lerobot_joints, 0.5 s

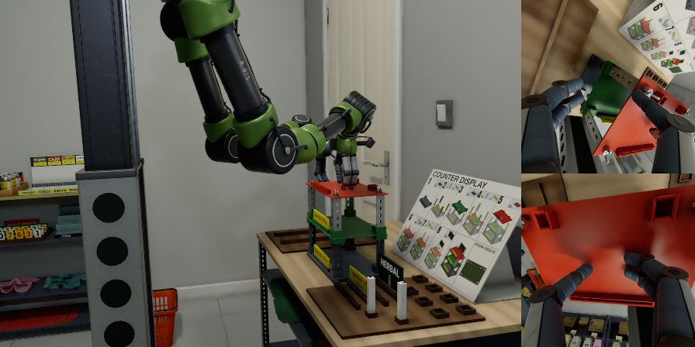R joints -33 20 89 40 -80 127, 498 158 259, 1 16 -99, 0 -99 -16, 42, tips 0 -30 145, 12 29 146, -12 29 146. L joints 33 12 91 68 -101 99, 535 327 237, 20 -39 -90, 40 -80 44, 65, tips 0 41 146, 12 -41 147, -12 -41 146. Torso joints 786. Base. Camera 23 -1069 474, 18 97 -14, 98 -19 -3
{"right_j1.pos": -33.2, "right_j2.pos": 20.0, "right_j3.pos": 89.5, "right_j4.pos": 39.9, "right_j5.pos": -79.9, "right_j6.pos": 126.5, "right_grip.pos": 33, "right_thumb_x.pos": 0.0, "right_thumb_y.pos": -29.6, "right_thumb_z.pos": 145.2, "right_index_x.pos": 11.5, "right_index_y.pos": 29.1, "right_index_z.pos": 146.4, "right_middle_x.pos": -11.5, "right_middle_y.pos": 29.0, "right_middle_z.pos": 146.3, "left_j1.pos": 33.2, "left_j2.pos": 11.9, "left_j3.pos": 90.5, "left_j4.pos": 67.6, "left_j5.pos": -100.7, "left_j6.pos": 98.6, "left_grip.pos": 52, "left_thumb_x.pos": 0.0, "left_thumb_y.pos": 41.4, "left_thumb_z.pos": 145.7, "left_index_x.pos": 11.5, "left_index_y.pos": -41.0, "left_index_z.pos": 146.7, "left_middle_x.pos": -11.5, "left_middle_y.pos": -40.6, "left_middle_z.pos": 146.5, "t1.pos": 786.4, "forward.pos": 0.0, "left.pos": 0.0, "turn_left.pos": 0.0}

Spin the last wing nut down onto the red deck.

{"right_j1.pos": -32.8, "right_j2.pos": 19.1, "right_j3.pos": 88.1, "right_j4.pos": 41.1, "right_j5.pos": -78.1, "right_j6.pos": 124.7, "right_grip.pos": 41, "right_thumb_x.pos": 0.0, "right_thumb_y.pos": -29.7, "right_thumb_z.pos": 145.2, "right_index_x.pos": 11.5, "right_index_y.pos": 36.6, "right_index_z.pos": 149.4, "right_middle_x.pos": -11.5, "right_middle_y.pos": 41.0, "right_middle_z.pos": 149.3, "left_j1.pos": 28.8, "left_j2.pos": 13.7, "left_j3.pos": 88.2, "left_j4.pos": 66.7, "left_j5.pos": -96.4, "left_j6.pos": 99.9, "left_grip.pos": 51, "left_thumb_x.pos": 0.0, "left_thumb_y.pos": 41.0, "left_thumb_z.pos": 145.7, "left_index_x.pos": 11.5, "left_index_y.pos": -41.1, "left_index_z.pos": 146.3, "left_middle_x.pos": -11.5, "left_middle_y.pos": -41.5, "left_middle_z.pos": 146.7, "t1.pos": 785.4, "forward.pos": 0.0, "left.pos": 0.0, "turn_left.pos": 0.0}
